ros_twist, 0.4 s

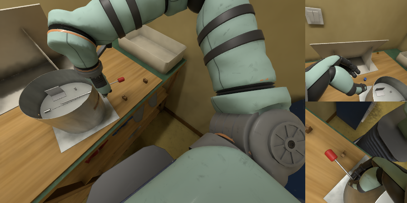R 457 -38 109, 62 8 -78, -77 -9 -63, 1, tips 13 34 103, 18 47 104, 3 47 105. L 455 234 284, 11 -74 -66, -93 -31 20, 27, tips 12 -20 105, 17 -59 105, 3 -59 105. Base. Head -32 49. Camera 161 -40 434, 39 -35 -85, -52 -84 11

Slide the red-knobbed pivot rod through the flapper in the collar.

right_twist: {linear: {x: 0.000, y: 0.000, z: 0.000}, angular: {x: 0.00, y: 0.00, z: 0.00}}
right_gripper: {position: 0.004}
right_thumb: {thumb_x: 0.000, thumb_y: -0.010, thumb_z: 0.003}
right_index: {index_x: 0.001, index_y: 0.006, index_z: 0.001}
right_middle: {middle_x: -0.003, middle_y: 0.007, middle_z: 0.001}
left_twist: {linear: {x: 0.000, y: 0.000, z: 0.000}, angular: {x: 0.00, y: 0.00, z: 0.00}}
left_gripper: {position: 0.026}
left_thumb: {thumb_x: 0.000, thumb_y: 0.000, thumb_z: 0.000}
left_index: {index_x: 0.000, index_y: 0.000, index_z: 0.000}
left_middle: {middle_x: 0.000, middle_y: 0.000, middle_z: 0.000}
cmd_vel: {linear: {x: 0.000, y: 0.000}, angular: {z: 0.000}}
head: {pan: 0.00, tilt: 0.00}
